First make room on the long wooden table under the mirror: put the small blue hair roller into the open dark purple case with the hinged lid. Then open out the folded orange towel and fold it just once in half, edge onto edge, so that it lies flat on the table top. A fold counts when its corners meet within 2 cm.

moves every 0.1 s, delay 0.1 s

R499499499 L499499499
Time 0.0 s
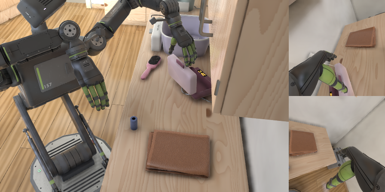C542 R460669435499600500561501421096t515488623i521606624m504606625r487607622l472604602e376630421 L538689521499600500439500580096t515512623i521394624m504394625r487393622l472396602e483655603

R499500499
hold
Re501496499 L499500500e499496501
Re501493498 Le499492502
Re502491497 Le499490502
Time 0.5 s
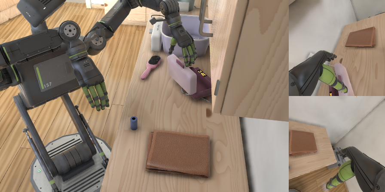C542 R460669435499600500561501421096t515488623i521606624m504606625r487607622l472604602e376630420 L538689521499600500439499580096t515512623i521394624m504394625r487393622l472396602e483654603

Re502491497 Le499489502
Re502490497 Le499487501
Re503489496 Le499485501
Re503487496 L500500499e499483501
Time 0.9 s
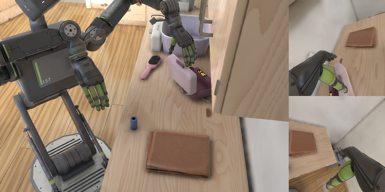C542 R460669435499600500561501420096t515488623i521606624m504606625r487607622l472604602e376626419 L538689521499600500439499580096t515512623i521394624m504394625r487393622l472396602e483649604

Re503486496 Le500482501
R500501499e504486496 Le500482501
Re504486496 Le500481501
R499500500e504487496 Le500481500
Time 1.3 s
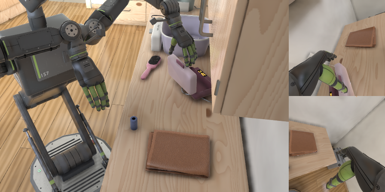C542 R460669435499600500561501421096t515488623i521606624m504606625r487607622l472604602e377620417 L538689521499600500439499580096t515512623i521394624m504394625r487393622l472396602e483642604

Re504487496 Le501482500
Re505487496 Le502481500
Re505486496 Le502480499
Re505486497 Le503480499
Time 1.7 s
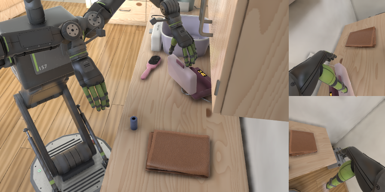C542 R460669435499600500561501421096t515488623i521606624m504606625r487607622l472604602e378614415 L538689521499600500439500580096t515512623i521394624m504394625r487393622l472396602e483633604

Re505486497 L499499500e503481498
R499499499e506487497 Le504481498
Re505489498 Le504484498
Re504492499 Le503488498
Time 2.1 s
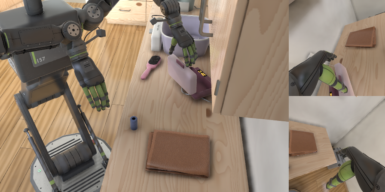C542 R460669435499600500561501421096t515488623i521606624m504606625r487607622l472604602e380609413 L538689521499600500439499580096t515512623i521394624m504394625r487393622l472396602e484625603

Re504494499 L499498500e502491499
Le502493499
R498498501
L498498500
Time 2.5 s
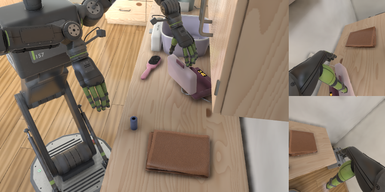C542 R460669435499600500561501421096t515488623i521606624m504606625r487607622l472604602e381606413 L538689521499600500439499579096t515512623i521394624m504394625r487393622l472396602e485620603

hold
hold
hold
hold
L492504493500502500500t500489501i500511501m500512500r500512500l500509504
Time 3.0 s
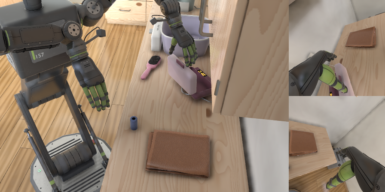C542 R460669435499600500561501421096t515488623i521606624m504606625r487607622l472604602e381605413 L538689521499600500439500580096t515512623i521394624m504394625r487393622l472396602e485620603

L484509485500505501500
L475515476499508502500t500487501i500513501m500512500r500512500l500507504
L471519470499510503500t500488500i500511500m500512500r500512500l501507503
L468521467499511503500t500491501i500505501m500503500r500506500
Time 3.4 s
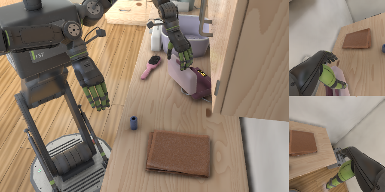C542 R460669435499600500561501421096t515488623i521606624m504606625r487607622l472604602e381605413 L532693515497600499445499583080t515501624i521406625m504405625r487405622l472404606e489622601

L467521467498511503500t500497500i500502500m500503500l501507502
L467521467498511503500t500495500i500501500m500501500r500502500l500504501
L467522467499511503500t501481498i500510499m500507499
L467522467499511503500t500499500i500502500m500504500
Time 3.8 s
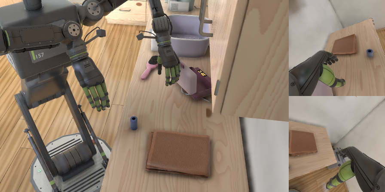C542 R460669435499600500561501421096t515488623i521606624m504606625r487607622l472604602e381605413 L518703501492600498460498591067t515493625i521412626m504411625r488412622l473412609e498631595

L467521467498511503500t500495500i500503500m500504500
L467521467498511503500t499510500i500497500m500499500
L467521468499511503500m500499500
L468521469499511503500e512539471
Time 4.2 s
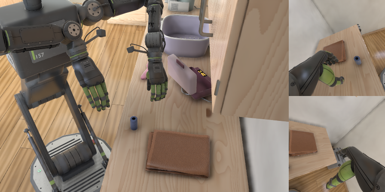C542 R460669435499600500561501421096t515488623i521606624m504606625r487607622l472604602e381605413 L504713486487599498476499597055t515486625i521416626m504416625r488414622l472412609e508648585

L470520470499510503500e509535470
L476515476499508502500
L482510484499505501500
L490504493499503501500
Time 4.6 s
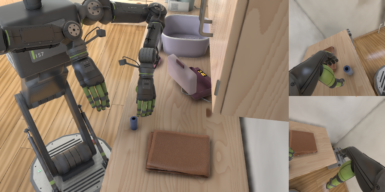C542 R460669435499600500561501421096t515488623i521606624m504606625r487607622l472604602e382605413 L492721474482598499490499600062t515492624i521415626m504415625r488414622l472412609e512664573

L496500498
hold
hold
R499499499
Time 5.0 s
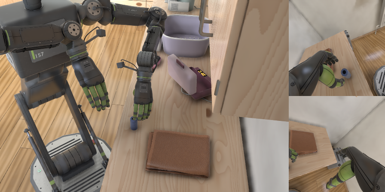C542 R460669436499600500561501421096t515488623i521606624m504606625r487607622l472604602e382605413 L490723472481598499493500600062t515492624i521415626m504415625r488414622l472412609e512666571

hold
hold
L498498500
hold
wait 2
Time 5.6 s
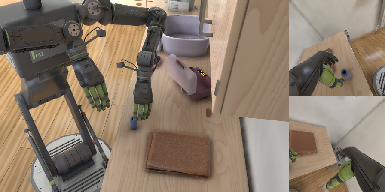C542 R460669435499600500561501421096t515488623i521606624m504606625r487607622l472604602e382605413 L490723472481598499493500600062t515492624i521415626m504415625r488414622l472412609e512666571

L497508501
L495518502
L494525502
L494526501
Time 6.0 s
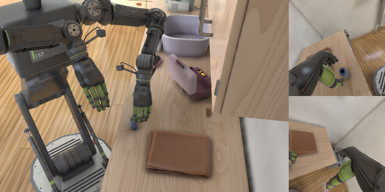C542 R460669435499600500561501421096t515488623i521606624m504606625r487607622l472604602e382605413 L489728472481598499493500600062t515492624i521415626m504415625r488414622l472412609e512668571

L495522501
L496516501
L496509500
hold
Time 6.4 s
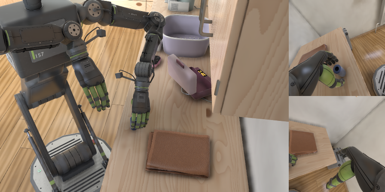C542 R460669435499600500561501421096t515488623i521606624m504606625r487607622l472604602e382605413 L487737472481598499493500600062t515492624i521415626m504415625r488414622l472412609e510672570

hold
hold
Lt500487500i500511500m500512500r500512500l500513500
hold
Lt500488500i500511500m500512500r500512500l500511500
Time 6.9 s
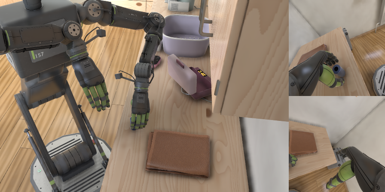C542 R460669435499600500561501421096t515488623i521606624m504606625r487607622l472604602e382605413 L487737472481598499493500600052t515486624i521420626m504420625r488419622l472419610e510673570

Lt500490500i500513500m500512500r500512500l500511500
Lt500491500i500513500m500512500r500512500l500512500
Lt500490500i500507500m500510500r500511500
Lt500499500m500500499r500507500l500506500
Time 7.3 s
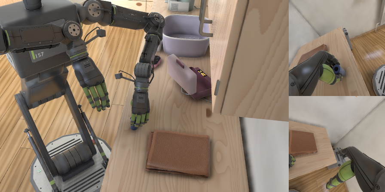C542 R460669435499600500561501421096t515488623i521606624m504606625r487607622l472604602e382605413 L487737472481598499493500600026t515475625i521435626m504434626r488434622l472434609e510673570

Lt501494498i500503499m500500499
Lt501487496i500507497m500502498
Lt501483495i499509497m500505498
Lt501488497i499508498
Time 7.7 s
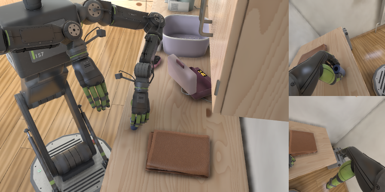C542 R460669435499600500561501421096t515488623i521606624m504606625r487607622l472604602e382605413 L487737472481598499493500600024t515473624i521435625m504433625r488439622l472438609e510673570

Lt500490498m500506499r500502500l500502500
hold
Li500508498
Lt500489497
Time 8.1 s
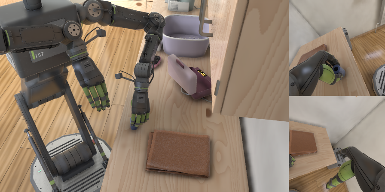C542 R460669435499600500561501421096t515488623i521606624m504606625r487607622l472604602e382605413 L487737472481598499493500600024t515474624i521436626m503435626r488441622l472439609e510673570

L499493501
L499482501500499500500
L501468502
L505457505499498500500
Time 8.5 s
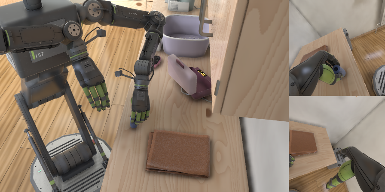C542 R460669435499600500561501421096t515488623i521606624m504606625r487607622l472604602e382605413 L487732473481598499492500600024t515474624i521436626m503435626r488441622l472440609e510671570

L514456513499497500500
L523463523500495500500
L530469528500494500500t500487497m501505498
L532471530500494500500
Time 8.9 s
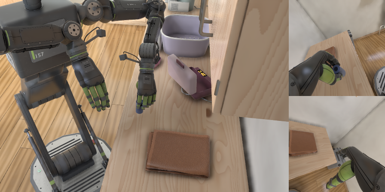C542 R460669435499600500561501421096t515488623i521606624m504606625r487607622l472604602e382605413 L495716480481598497486500599024t515474624i521436626m503435626r488441622l472440609e511658578

L533472531500494500500
L532472531500493500500
L532472531500493500500
L532472530501494500500e481473518
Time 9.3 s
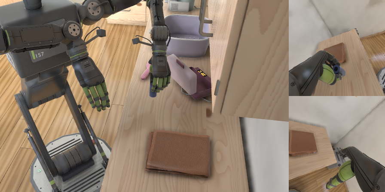C542 R460669435499600500561501421096t515488623i521606624m504606625r487607622l472604602e381605413 L510704493482598495476501597024t515474624i521436626m504434626r488441622l472440609e504639590

L533472530501494500500e481481517
L532473531500493500500
L532474532500493500500
L533475532500494500500
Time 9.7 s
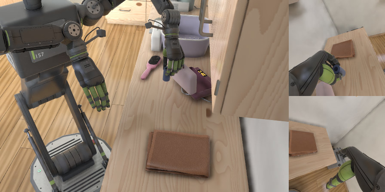C542 R460669435499600500561501421096t515488623i521606624m504606625r487607622l472604602e381605412 L525693506483598493467501594024t515474624i521436626m504434626r488441622l472440609e495629598

L534479532500496501500
L535484533500497501500
L536489535500497500500
L537493536
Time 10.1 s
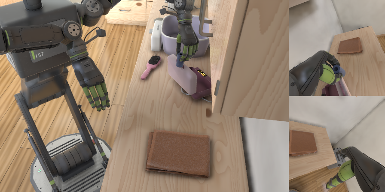C542 R460669435499600500561501421096t515488623i521606624m504606625r487607622l472604602e381605412 L541685520482598492461501592024t515474624i521436626m504434626r488441622l472440609e491627601

L537497535
L537501535
L534510532t500486496i499509497m500506497
L529523528t500484495m500507497
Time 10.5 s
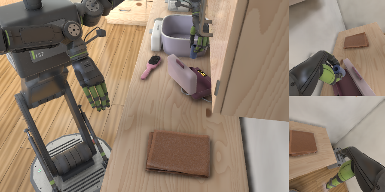C542 R460669435499600500561501421096t515488623i521606624m504606625r487607622l472604602e381605412 L557685536483598491460501592024t515474624i521436626m504434626r488441622l472440609e493631601

L521536520t500484496
L511545511
L503548504
L499548501
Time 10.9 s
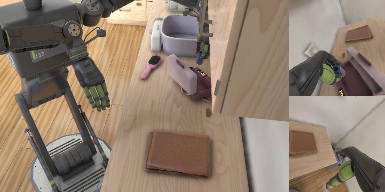C542 R460669435499600500561501421096t515488623i521606624m504606625r487607622l472604602e381605412 L566702543482598492460501592023t515473624i521436625m504435625r488441622l472440609e498637596

L498542500
L499532500
L499519500
hold
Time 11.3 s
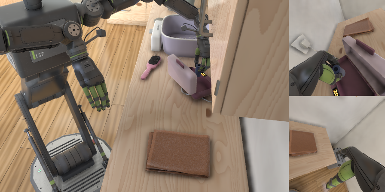C542 R460669435499600500561501421096t515488623i521606624m504606625r487607622l472604602e381605412 L566719543483598492460501592023t515473624i521436625m504435625r488441622l472440609e502641593

hold
hold
hold
hold
hold
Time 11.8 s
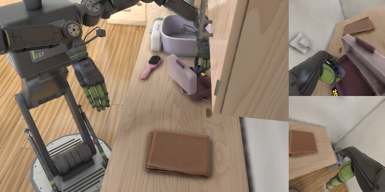C542 R460669435499600500561501421096t515488623i521606624m504606625r487607622l472604602e381605412 L566720543483598492460501592023t515473624i521436625m504435625r488441622l472440609e502642593

L498498500
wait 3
L499507500
L499517500
L499524500
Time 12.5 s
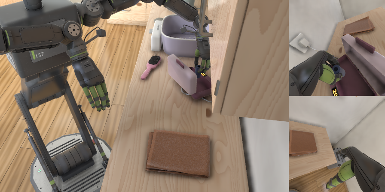C542 R460669435499600500561501421096t515488623i521606624m504606625r487607622l472604602e381605412 L565721543483598492460500592023t515473624i521436625m504435625r488441622l472440609e503642592

L499526500
L498523500
L498518500
L498509500
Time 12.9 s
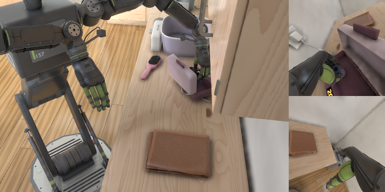C542 R460669435499600500561501421096t515488623i521606624m504606625r487607622l472604602e381605412 L565732543483598492460500592023t515473624i521436625m504435625r488441622l472440609e505646589

hold
hold
hold
L499500500
L499503500
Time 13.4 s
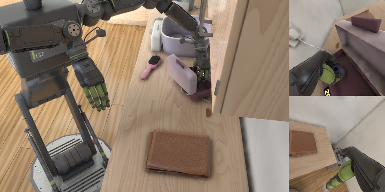C542 R460669435499600500561501421096t515488623i521606624m504606625r487607622l472604602e381605412 L565735543483598492460500592023t515473624i521436625m504435625r488441622l472440609e506647588

L499505500
L499498500
hold
hold
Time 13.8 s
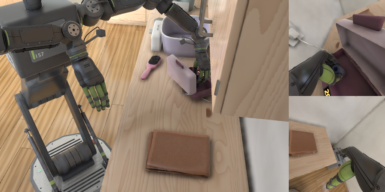C542 R460669435499600500561501421096t515488623i521606624m504606625r487607622l472604602e381605412 L565735543483598492460500591023t515474624i521436625m504435625r488441622l472440609e506648587

hold
hold
hold
R499499500t500501500i500499500m500499500r500499500l500499500 Lt500484496i500508498m501506498
R502504502500498499500t500512501i500488501m500488500r500488500l500491505 Lt500492498i500504499m501503499
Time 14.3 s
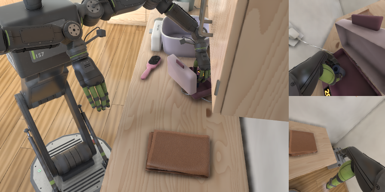C542 R460669435499600500561501421096t515488623i521606624m504606625r487607622l472604602e381605412 L565735543483598492460500592023t515474624i521436625m504435625r488441622l472440609e506648587

R506509505500496499500t500511501i500487501l500492504 Lt500501500i500499500m500499500
R510514507500494499500t500515501i500487501m500488500r500489500 Lt500503500i500498500m500498500r500497500l500497500
R514518508500493499500t500513500i500488500m500488500r500489500l501490504 Lt500504500i500496500m499496500r500495500l500495500
R517522510500492498500t500513500i500488500m500488500r500488500l500487502 Lt500511500i500487500m500489500r500487500l498484500
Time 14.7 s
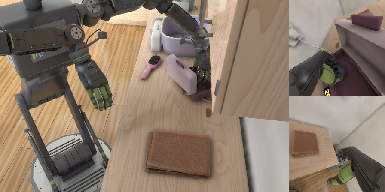C542 R463673437500600500565500424078t515500624i521592625m504595625r488595622l472595607e384607412 L565735543483598492460500592027t514475624i521435625m504433625r488441622l472439609e506648587

R518524510500491498500t500512500i500490500m500488500r500488500l500487501 L498497500t501509500r500483500l500484500
R519524510501490498500t500512500i500489500m500488500r500488500l500490500 L498487500t501506500i500492500m500493500
R519524511501490498500t500510500i500488500m500488500r500488500l500490499 L499475501t500501500m500498500l502494499
R518525511500490498500t500509500i500494500m500493500r500493500l500496500 L498462501
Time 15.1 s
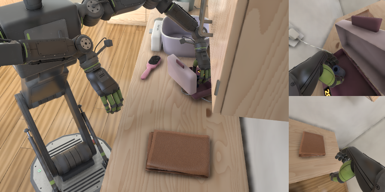C542 R472683441502600501575499434049t515515624i521579626m504580625r488581622l473580609e391614412 L565734543483598492460500592047t515484624i521423626m504423625r487424622l472422610e506647588

R518525511500490497500t500502500i500495500m500495500r500495500l500496500 L498453500t500499500
R519524510500490497500t500503500m500497500r500497500l500498500 L498448500
R519524510500491498500t500505499i500494499m500497499 L498447500
R519524511500491498500t500502500i500499500m500499500 L498447500
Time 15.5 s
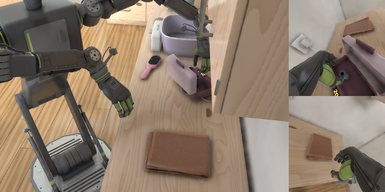C542 R481695446505600502584497446033t515522625i521570626m504571625r488572622l473574609e398623413 L565715543483598492460501592047t515484624i521423626m504422625r487422622l473420609e501640594

R519525511500490497500 L495449497501500500500
R519525510501490497500 L483459487501498499500
R519524510501490498500i500501500 L472470477502496497500
R519524510500490498500e512530506 L464483470502495496500
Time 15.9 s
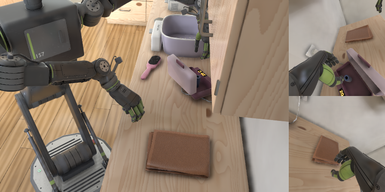C542 R490706451507600504591495458030t515524624i521569626m504570625r488571622l473572609e404632416 L563695541484598493459500591046t515484624i521423626m504422625r487422622l473420609e496634598

R519524511500490497500e510540505 L461494466502494496500
R519525510500491497500e509545507 L460500465502494496500
R519525510500491498500e508545510 L461502466502493496500
R518523509500491498500e507540512 L463506470502492496500
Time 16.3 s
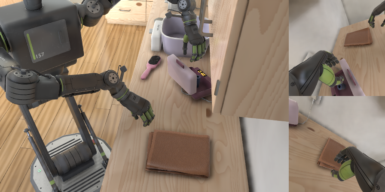C542 R499717456509599505596493472031t515524625i521569626m504570625r488571622l473572609e409647418 L547691527491599496451499587046t515484624i521423626m504422625r487422622l473420609e489625602

R516522509500492498500e506535513 L464513474502492496500e502479489
R514519508500493498500e505531513 L467517479502492496500e506485487
R511518506501494498500e503528513 L471520483502492496500e510501491
R508517505500495498500e502525513 L474522486503492496500e514521497
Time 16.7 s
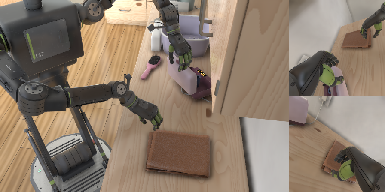C542 R506727460510599507598491485031t515524625i521570626m504570625r488571622l473572609e411663423 L533697516497600499442499581046t515484624i521423626m504422625r487422622l473420609e490615597

R506517504500497499500e501524513 L473525485503491496500
R503520502e499525513 L471528484503489495500
R500519500e497521510 L474524485503490495500
R498514500500499499500e497516507 L480517488502493496500
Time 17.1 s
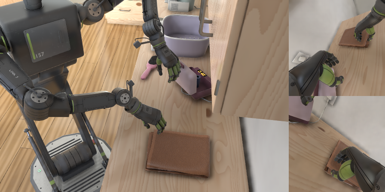C542 R510735462511599508599490490031t515524625i521570626m504570625r488571622l473572609e411673429 L521708510503600504432499573046t515484624i521423626m504422625r487422622l473420609e498628595

R498508500e499509505 L487510494501496498500
Re500504503
hold
L499499501
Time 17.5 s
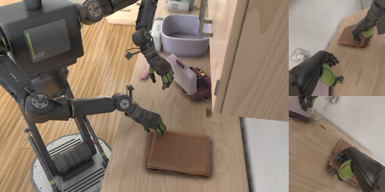C542 R510740462512599508599489491031t515524625i521570626m504570625r488571622l473572609e410678430 L515713506506600506427500568046t515484624i521423626m504422625r488422622l473420609e503637591

hold
hold
R499498500 L499499500
R498497500 L499500500
hold
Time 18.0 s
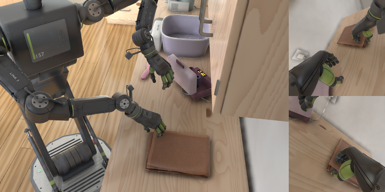C542 R510740462512599508599489490031t515524625i521570626m504570625r488571622l473572609e410678430 L516713506506600506427500568046t515484624i521423626m504422625r488422622l473420609e503637591

hold
hold
R500500501
R501501501
R502501502
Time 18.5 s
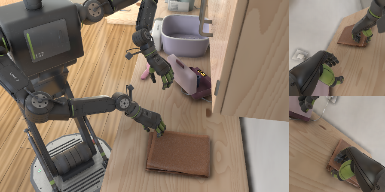C542 R510739462512599508599489490031t515524625i521570626m504570625r488571622l473572609e410678430 L516714506506600506427500568046t515484624i521423626m504422625r488422622l473420609e503637591

R503502502500501500500
R503502502
R503502502
R503501502
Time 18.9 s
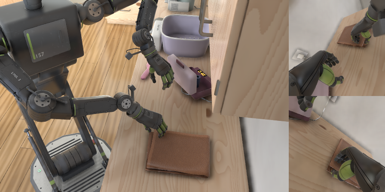C542 R511741463511599508599489490031t515524625i521570626m504570625r488571622l473572609e412678432 L516714506506600506427500568046t515484624i521423626m504422625r488422622l473420609e503637591

R502501502
R501502501499500501500
R500503501
R499503500500500500500
